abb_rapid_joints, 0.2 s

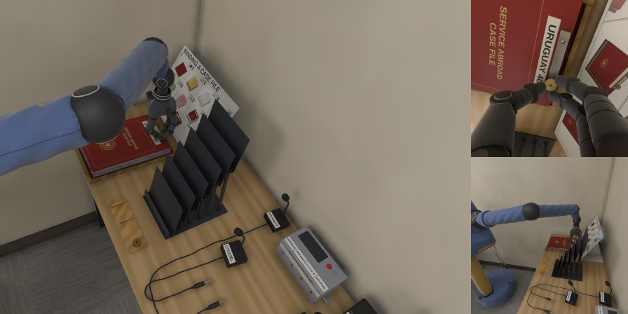R joints -53 115 35 72 -76 20 139, 703 -827 61, -1 1 -100, 69 -72 -1, 9, tips 0 -18 176, 15 19 179, -15 9 175. Torso joints 576. Base. Camera -248 -946 1014, 67 -13 -73, -1 -98 18
MoveAbsJ [-53.0,114.6,35.5,72.4,-75.9,19.8,138.5], vmax, fine, tool0;
g_MoveTo 9.0;
Set_thumb [0.0,-17.6,176.2];
Set_index [15.2,19.2,179.1];
Set_middle [-15.2,8.6,175.0];
Set_torso [575.7];
Set_base [0.0,0.0,0.0];

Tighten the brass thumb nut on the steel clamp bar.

MoveAbsJ [-54.2,114.2,37.7,72.2,-76.0,18.9,153.5], vmax, fine, tool0;
g_MoveTo 0.0;
Set_thumb [0.0,-5.6,171.2];
Set_index [15.2,11.0,176.2];
Set_middle [-15.2,9.1,175.8];
Set_base [0.1,-0.2,0.0];
